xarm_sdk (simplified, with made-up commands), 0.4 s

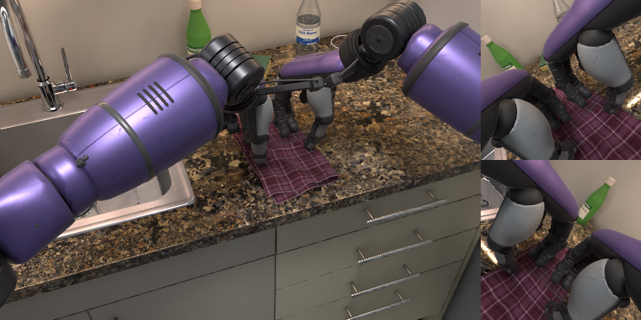R 911 -77 27, -3 10 -99, 91 42 1, 40, tips 27 49 217, 41 114 219, 11 117 218, -17 71 112, -37 69 101. L 894 23 27, 0 -11 -99, -99 11 -1, 41, tips 27 -50 217, 41 -117 220, 11 -117 218, -17 -71 111, -37 -69 100. Camera 113 202 713, 73 -13 -67, -21 -98 -4
right.set_servo_cartesian([911.3, -77.1, 26.9, 179.3, -5.8, 115.1])
right.set_gripper_position(203)
right.move_thumb(26.7, 49.2, 217.1)
right.move_index(41.4, 114.2, 219.4)
right.move_middle(10.6, 116.7, 218.3)
right.move_ring(-17.2, 70.9, 111.8)
right.move_little(-37.3, 69.1, 101.1)
left.set_servo_cartesian([893.6, 23.3, 27.3, -179.4, -6.4, -96.6])
left.set_gripper_position(205)
left.move_thumb(26.7, -50.2, 217.1)
left.move_index(41.2, -117.0, 219.7)
left.move_middle(10.6, -116.8, 218.0)
left.move_ring(-17.2, -70.8, 111.2)
left.move_little(-37.2, -68.7, 100.5)

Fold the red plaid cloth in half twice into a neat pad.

right.set_servo_cartesian([910.1, -77.4, 22.7, 179.3, -5.8, 115.1])
right.set_gripper_position(375)
right.move_thumb(26.6, 30.1, 217.8)
right.move_index(41.4, 129.2, 219.4)
right.move_middle(11.6, 133.5, 219.1)
right.move_ring(-17.2, 70.8, 115.9)
right.move_little(-37.2, 68.2, 103.5)
left.set_servo_cartesian([889.0, 23.0, 21.8, -178.9, -6.3, -96.6])
left.set_gripper_position(387)
left.move_thumb(25.8, -28.9, 217.3)
left.move_index(41.2, -131.0, 219.7)
left.move_middle(11.6, -134.4, 219.0)
left.move_ring(-17.2, -70.6, 115.7)
left.move_little(-37.3, -68.9, 104.5)
